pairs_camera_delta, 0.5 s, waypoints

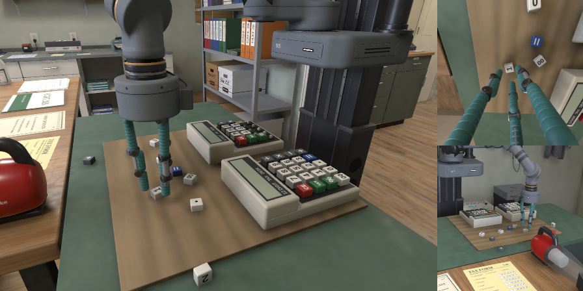R -114 70 508, 0 91 42, 36 -40 85, 37. Camera 328, 0 -90 -43

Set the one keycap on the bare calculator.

position x=+0 y=+14 z=+6 rotation rx=-0.1 ry=+0.0 rz=+0.1
